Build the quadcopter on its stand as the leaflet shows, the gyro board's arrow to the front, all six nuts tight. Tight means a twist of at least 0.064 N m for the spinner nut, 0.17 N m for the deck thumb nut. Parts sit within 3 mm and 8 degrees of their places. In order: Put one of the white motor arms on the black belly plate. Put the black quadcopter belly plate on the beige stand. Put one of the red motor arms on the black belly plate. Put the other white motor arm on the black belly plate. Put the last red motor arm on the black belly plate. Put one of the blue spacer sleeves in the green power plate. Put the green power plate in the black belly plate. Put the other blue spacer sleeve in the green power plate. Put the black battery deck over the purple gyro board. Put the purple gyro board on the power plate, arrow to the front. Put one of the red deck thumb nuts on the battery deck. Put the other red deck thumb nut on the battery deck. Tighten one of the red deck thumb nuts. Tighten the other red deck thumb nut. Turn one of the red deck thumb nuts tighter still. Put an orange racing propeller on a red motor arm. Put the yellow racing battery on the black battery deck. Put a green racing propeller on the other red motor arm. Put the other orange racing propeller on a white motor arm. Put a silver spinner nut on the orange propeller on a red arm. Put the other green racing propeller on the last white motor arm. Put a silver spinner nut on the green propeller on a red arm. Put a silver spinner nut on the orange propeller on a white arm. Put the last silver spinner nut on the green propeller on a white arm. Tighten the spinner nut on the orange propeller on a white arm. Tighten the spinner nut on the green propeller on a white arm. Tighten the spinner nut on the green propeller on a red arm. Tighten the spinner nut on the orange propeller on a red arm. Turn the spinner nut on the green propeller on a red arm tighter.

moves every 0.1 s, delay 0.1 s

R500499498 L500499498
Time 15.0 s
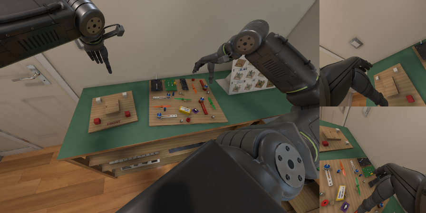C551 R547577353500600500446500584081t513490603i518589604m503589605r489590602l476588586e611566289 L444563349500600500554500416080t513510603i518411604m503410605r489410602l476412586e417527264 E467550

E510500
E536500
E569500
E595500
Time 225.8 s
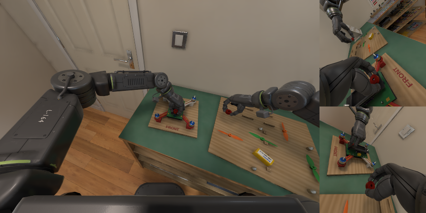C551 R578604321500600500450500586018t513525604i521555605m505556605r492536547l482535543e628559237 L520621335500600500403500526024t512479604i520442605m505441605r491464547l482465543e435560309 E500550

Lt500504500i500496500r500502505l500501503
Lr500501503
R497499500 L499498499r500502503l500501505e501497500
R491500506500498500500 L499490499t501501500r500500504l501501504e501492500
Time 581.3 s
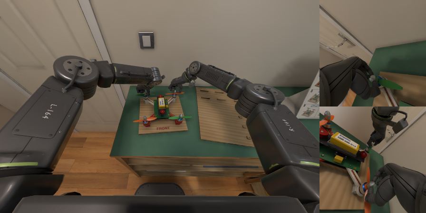C551 R523624377500600500406500535006t515526590i515552592m505536563r492534555l482533550e576569304 L475624372500600500576500435006t514475591i515448592m505464562r492466555l483467550e442551309 E500550

R499499499500505500500t500502498i501495497m500500499r500500499l500500499 L499500499500505500500t500497498i500504498
R500499498500522500500t501507496i502491495m500500497r500500497l501500498 L500500499500521500500t501491496i501506495m500500498r500500498l500500498
R501499498500541500500t501509496e522478493 L500499499500539500500t501487495i502509494m500500497
R501499497501553500500t500507498i501493497m500500497l501501498 L499499499500550500500r500500497
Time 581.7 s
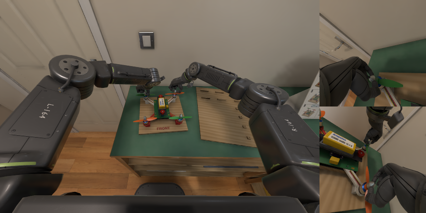C551 R524624377502600499422502562005t515526590i516550591m505536560r492534553l483533548e580566303 L475625373499600499555500416005t515475590i516450591m505464560r492466554l482467548e436549308 E500550

R500499496501555501500t500509497i501492496m500500497r500500498l501500498 L499499499500553500500t501487495i502511495m500500497l500500498
R499500496501556501500t501510496i502490495r499500498l500500498e497479502 L499499499500554499500i501512494m500500497r500500498e461497490
R499500497500558501500m500500497r499500498l500500498 L499499499500556499500r500500498l500500498
R499500498501559500500i502489494r500500498l500500498 L498499499501556499500m500500497r500500498l501499498e470500490
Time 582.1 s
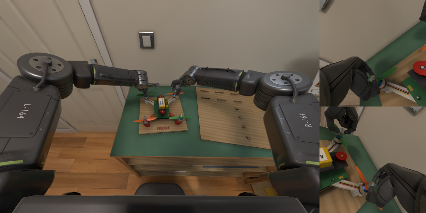C551 R524624376500600498478502598004t514527590i516551592m506536556r492534551l482533546e581557303 L475625373499600499492499400005t515474591i515450592m505464557r492466551l482467546e423548305 E500550

R499499498502557500500m500500497r500500498 L498499499501554499500
R498499498502548499500t501505498i500493497m500500499r500500499l500500499 L499499500501551499500m500500498r500500498l500499498
R499499498501530499500t500501500i501499500m500500501r500500501l500500501 L499499500501550499500e481539496
R498499499500511499500t499499500i501501500 L499499500501550499500m500499498r499499498
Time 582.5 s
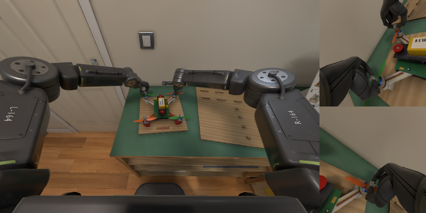C551 R524624376500600500528500596005t514526590i516551592m506536556r492533550l482533545e574557306 L476625373498600499435498424005t515474591i515449592m505464554r492466549l482466544e416552303 E500550

R499500499500484500500i501502500 L499500500501552499500
R499500499500461500500t500498500i500503500e521499493 L499500500500553498500t500490495i502510494r500499499
R501500499500445500500t500497501i500503500 L500500499500540498500t499496498i500504498m500500501r501500500
R500499500500439500500t500497500i500503500 L500500499500520498500t499501500i500500499m500501501r501501501
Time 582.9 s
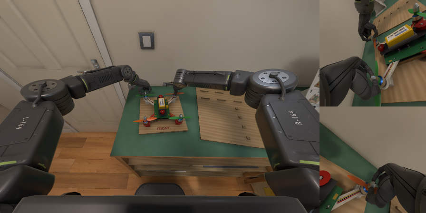C551 R524625376501600499493502600008t514524590i516554592m505536556r492533551l482533546e578557304 L476624373499600500406499465005t516473590i515449592m505463553r492465548l482466543e418566303 E500550

R500498501501439501500m500500501 L499500499500492499500t499502501i500499500r500501501
R499497501501441502500i499502500m500500503r500500502l500500501 L498500498500469500500t499503501i500498500e485482496
R500497500501444502500m500500504r500501503l500500503 L498499498500455500500t500503500i500498500
R499497500501446502500t501500501i499501500m500500504 L499498497501451499500t500504500i500496500
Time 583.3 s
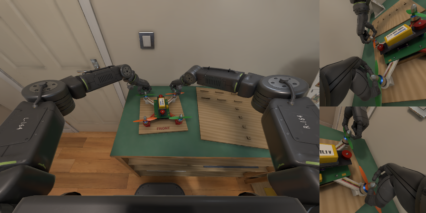C551 R524624376502600499430502571011t514522590i516557592m505536559r492534552l482533547e582563302 L475625373498600500417498444008t515476591i515447592m505464554r492466549l482466543e415561302 E500550

R499498499501452502500i499500500r500500503 L500499497501450499500t500502500i499496500e503465501
R498499498501467502500m500500502l500500501 L500499497500449499500m500500503r500500502l500500501e506483502
Rl500500501 L501499498500447499500m500500505r500500503l500501503
R499500498 L501498499501444499500m500500505r500501503l500501502
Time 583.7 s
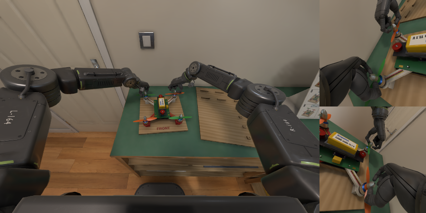C551 R523624376500600500406500534011t515522591i515557592m505536562r492534555l482533549e576569304 L475625372499600498464498407012t515478591i514443592m505464557r492467550l482466545e416553302 E500550

L501497499502441500500i500500499m500500505r500500502l500501504
L501498498501440501500r500500502e538503513
L500499498501439501500m500500503r500500502l500500503e548500514
L500499498500439501500e555497512
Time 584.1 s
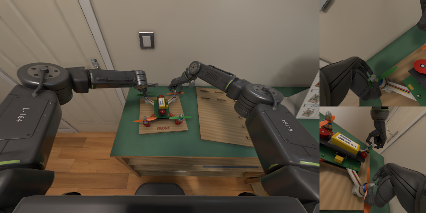C551 R523624377500600500406500533011t515522591i515557592m505536562r492534555l482533550e576570304 L475625373501600499533499406012t515478591i514443591m505464562r492467553l482467549e426553306 E500550

L501499497500442501500r500500501l500500501e560497510
L501498497500459501500r499499502
hold
hold
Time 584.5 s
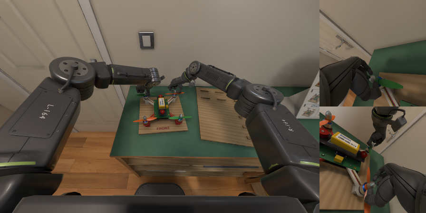C551 R523624376500600500406500533011t515522591i515557592m505536562r492534555l482533550e575569304 L475624372500600500576500435012t515478591i514443591m505464562r491466555l482467549e440552308 E500550

hold
hold
R500499499500501500500t500503500i500497500 Lt499497499i500503500
Rt500505500i500495500 L500500499500501500500t500495499i501505500
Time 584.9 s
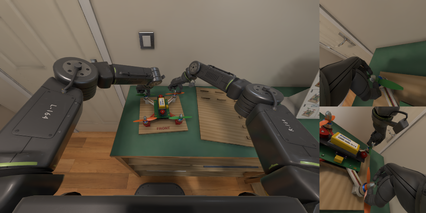C551 R523624377500600500406500534010t515524591i514555592m505536562r492534555l482533550e576569304 L475624372500600500577500436010t514477591i514444591m505464562r491466556l482467550e441552308 E500550

R500499498500502500500i500495500
R500499498t500498500i501495500 L499499499500502500500t500497500i500505500
R499499498500502500500i501495500 Lt500503500i500505500e502499500
R499499499500505500500t500501498i500497498 L499499499500505500500i500503500
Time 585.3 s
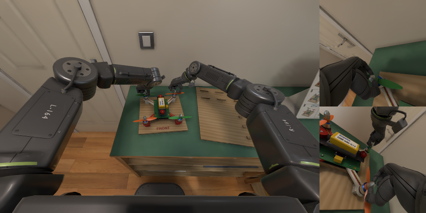C551 R523624377500600500407500535008t514523591i515551593m506536562r492534555l482533550e576569304 L475624372500600500576500435006t514475591i515449592m505464562r491466556l482467550e441552309 E500550

R500499499500522499500t500507497i501494496m500500498r500500498l501500498 L499499499500523500500t500497498i500503498m500500499r500500499
R502499498500541499500m500500497e520478495 L500499499500544500500t501491497i502507496m500500497r500500497l501500498e467490495
R501498497501552500500i501495497r500500497 L500499499500557500500t501488495i502510494
R500499496501555501500t501507497i501493496m500500497l500500498 L499499499500561500500m500500497e458491490
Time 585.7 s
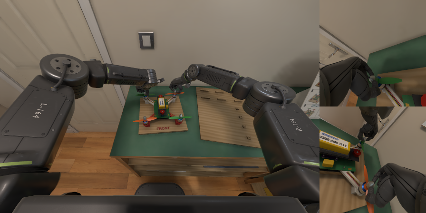C551 R524624377502600499433502574004t514526590i515550591m506536559r492534553l483533548e582563302 L475625373499600499535500406005t515475590i515450591m505464560r491466553l482467548e432548307 E500550

R499499496501557501500t502508497i502491496m500500497r500500498 L499499499500563499500t501488495i502512494m500500497r500500498l501500498
R499499497501559501500i502490495r500500498l500500498e488490505 L498499498500565499500r500500498
R498499497501556500500t502509496i502489494m500500497r500500498l500501498 L499499498500562499500m500500497r500500498l500500498
R498499498502552500500r500500498 L499499499501556499500r500500498l500500498
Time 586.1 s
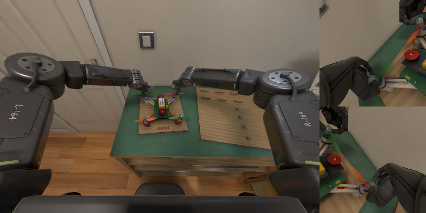C551 R524624376500600498487502599004t514527589i515551591m506536556r492533551l482533546e580557303 L476624372499600498469498405004t514474590i518450592m505464557r491466551l482467546e419547303 E500550

R499499498501545500500t502506498i502492496l500500499 L500499500501552499500
R499499498501529500500t501502499i501498499m500500501r500500501l500499501e481504506 L499499500501552499500m500500498r500499498l500499498e489551497
Rt500499500i500501500m500500502 L499499500501553498500t502490495r500500498l500500499
R498500499500489499500i500502500 L499500500501541497500t501495498i500505497m500500499r500500499
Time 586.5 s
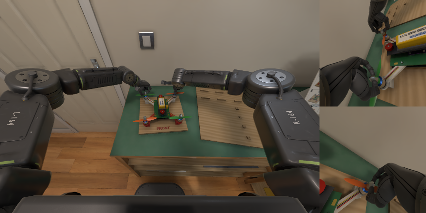C551 R524624376499600500527500596005t514526589i516551592m506536556r492533551l482533546e574558305 L476624373498600500419498441005t515474591i518450592m505464554r492466549l482466544e415561302 E500550

R499500500500465499500t500497500i500502500e516499495 L499500499t499500500i500500499m500500501r500501501l500500501
R500500499500450499500t500497501i500502500 L499500499500495499500t498501500i500499500l500500501
R500499499500446500500t499496500i499503500 L498500499500470500500t498502500i500498500r500500501
R500499499500447501500t500498500i499504500m500500502r500500501l500500501 L499499499500454500500t499503500i500498500
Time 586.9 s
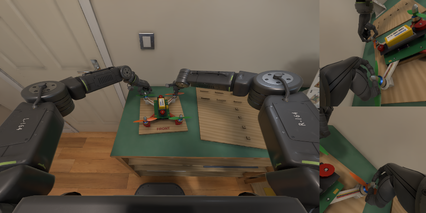C551 R524626376501600499479502598010t513523590i515554592m506536557r492533551l482533546e581558303 L475626373499600500416499445007t514475591i518448592m505464555r492467550l482467545e415564302 E500550

R500498500501449501500t500499500m500500504r500500503l500500502 L499499497500449500500t499504500i500497500
R500498501501451501500t501500501l500500503 L500499497500448499500t500502500i500497500e505481502
R500499501501448501500m500500503r499500503 L500499497500445499500i499496500m500500502r500500502l500500501
R500499500500444501500 L501498499501439499500i498498500m500500505
